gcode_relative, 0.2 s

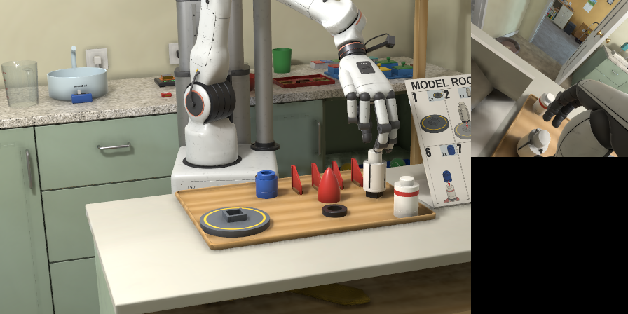R 490 397 140, 0 1 -100, 97 26 0, 64, tips 21 24 176, 34 109 178, 9 109 177, -14 57 94, -30 55 84. Base. Camera 2207 110 602, -96 -2 -28, -1 100 -3

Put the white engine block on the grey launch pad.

G91 G1 X7.2 Y-3.6 Z-20.1 A0.4 B-0.5 C-0.5 S64.3
